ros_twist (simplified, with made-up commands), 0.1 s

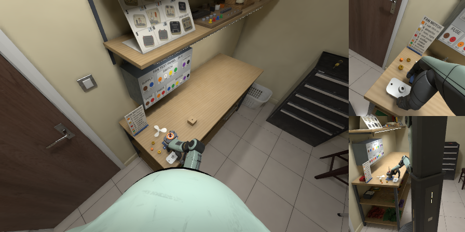R 461 46 65, -11 10 -99, 61 79 1, 44, tips 20 13 149, 20 99 150, 8 53 89, -13 48 79. Base. Head 5 52. Camera 105 7 956, 61 5 -79, 9 -100 0

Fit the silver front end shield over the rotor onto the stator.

twist: {linear: {x: -0.001, y: 0.000, z: -0.031}, angular: {x: 0.00, y: 0.00, z: 0.00}}
gripper: {position: 0.044}
thumb: {thumb_x: 0.000, thumb_y: 0.000, thumb_z: 0.000}
index: {index_x: 0.000, index_y: 0.000, index_z: 0.000}
middle: {middle_x: 0.000, middle_y: 0.000, middle_z: 0.000}
ring: {ring_x: 0.000, ring_y: 0.000, ring_z: 0.000}
cmd_vel: {linear: {x: 0.000, y: 0.000}, angular: {z: 0.00}}
head: {pan: 0.00, tilt: 0.00}
